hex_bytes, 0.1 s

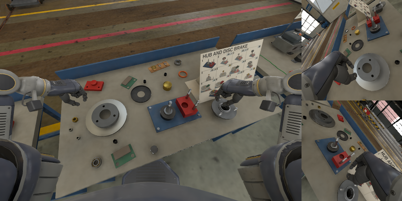R 312 442 280, 1 100 0, -71 0 71, 6, tips 15 32 125, 15 62 125, 7 43 74, -10 40 66, -21 39 59. L -309 444 281, 0 100 0, -71 0 -71, 7, tips 15 -31 124, 16 -63 125, 6 -44 74, -10 -40 66, -22 -39 60. Base. Head 0 57. Camera 654, 0 84 54, 100 0 0

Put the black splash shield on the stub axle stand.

80A8368158028017E4EF28008008008008008008008008008008008008008008008007CB8237FE7FF80EEC7800800800800800800800800800800800800800800800800800800800800
